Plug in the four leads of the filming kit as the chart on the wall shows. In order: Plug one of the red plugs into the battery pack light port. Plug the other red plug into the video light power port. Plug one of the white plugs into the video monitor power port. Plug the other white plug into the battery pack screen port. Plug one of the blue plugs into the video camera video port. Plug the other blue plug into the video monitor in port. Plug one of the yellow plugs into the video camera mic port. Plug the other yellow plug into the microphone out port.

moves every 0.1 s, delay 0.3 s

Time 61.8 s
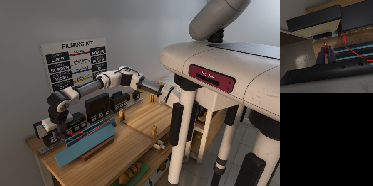C525 R407631404467591526563501577010e483575457

R523486512e515488518
R524487512e516487517
R526488513e517490519
R528489515e519491521
R533490518e523490524
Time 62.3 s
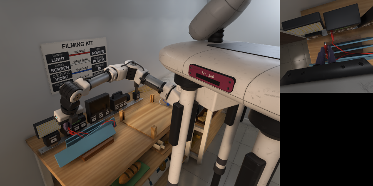C525 R419623409468591527563500577010e490569466

R537491520e527491526
R539492521e529493527
R539493522e530494526
R539492522e532494525
R539492522e533496524
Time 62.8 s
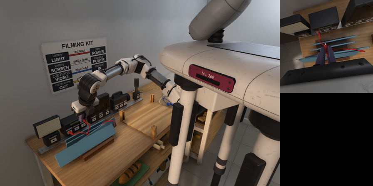C525 R436617418468591526563500577010e501564477

R539492522e535498524
R539493522e536499523
R539493522
R539493522
R538493521
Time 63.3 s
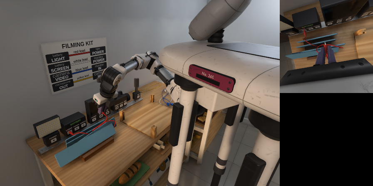C525 R456613429468591526563500577010e518562491

R536493520
R529495516
R520496512
R510498506
R503499502
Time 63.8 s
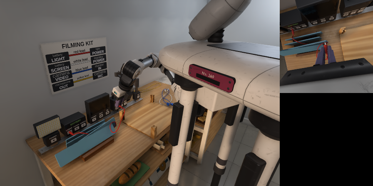C525 R475609440468591526563500577010e537564501

hold
hold
R500500500
hold
hold
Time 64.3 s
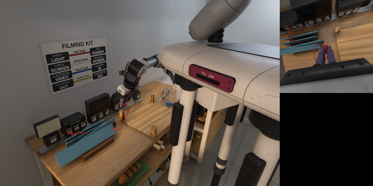C525 R479609442468591526564500577010e543566504

hold
hold
hold
hold
hold
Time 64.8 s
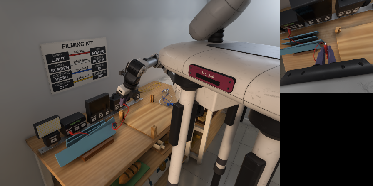C525 R479609442468591526564500577010e543566504

hold
hold
hold
hold
hold
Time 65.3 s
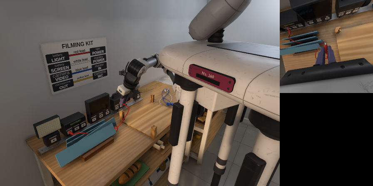C525 R479609442468591526564500577010e543566504

hold
hold
hold
hold
hold
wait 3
